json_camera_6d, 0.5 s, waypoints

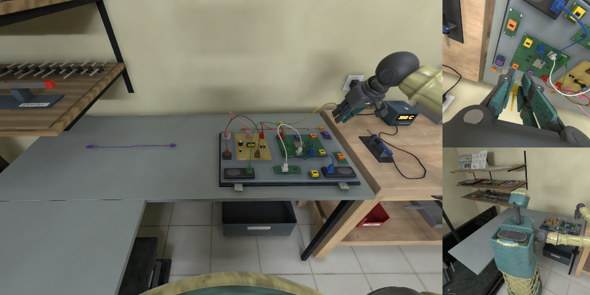R 449 -121 728, -6 37 93, -99 10 -11, 15. Base. Head -12 42. Camera 1488, -1 -74 -68
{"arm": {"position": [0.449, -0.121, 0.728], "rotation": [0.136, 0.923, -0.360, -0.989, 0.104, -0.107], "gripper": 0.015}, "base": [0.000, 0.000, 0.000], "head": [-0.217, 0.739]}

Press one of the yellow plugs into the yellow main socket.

{"arm": {"position": [0.433, -0.018, 0.772], "rotation": [0.005, 0.927, -0.374, -1.000, 0.006, 0.000], "gripper": 0.000}, "base": [0.000, 0.000, -0.001], "head": [-0.216, 0.739]}
